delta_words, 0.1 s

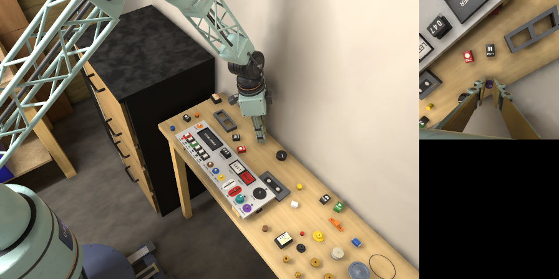R 179 919 767, 24 97 -4, 13 1 99, 20. Base. Camera 947, -2 78 63, 100 2 0

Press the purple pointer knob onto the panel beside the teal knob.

R up 13 close 9 B500500500
